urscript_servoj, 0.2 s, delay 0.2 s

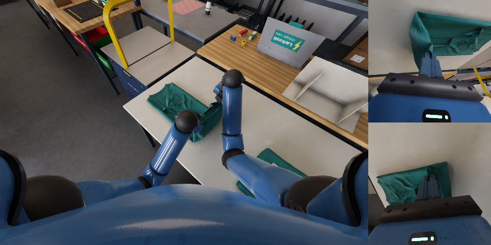R joints -4 22 109 -3 -113 -132, 585 -194 180, 33 -3 -95, -68 -70 -21, 4. L joints -41 8 126 -10 -106 -11, 437 -49 179, 46 -18 -87, 68 70 21, 4. Torso joints 667. Base. Head 0 60. Camera 96 -1 776, 50 0 -86, 0 -100 0
servoj([-0.0677, 0.3881, 1.9047, -0.0574, -1.9640, -2.3074]) # right
rq_move(244) # right
servoj([-0.7189, 0.1419, 2.2065, -0.1745, -1.8580, -0.1888]) # left
rq_move(245) # left
set_torso([0.667])
set_base([0.000, 0.000, 0.0000])
set_head([0.0016, 1.0454])

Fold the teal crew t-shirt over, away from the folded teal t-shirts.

servoj([-0.0675, 0.3870, 1.9064, -0.0568, -1.9628, -2.3072]) # right
rq_move(248) # right
servoj([-0.7198, 0.1413, 2.2073, -0.1762, -1.8580, -0.1893]) # left
rq_move(248) # left
set_base([0.066, 0.069, 0.0020])
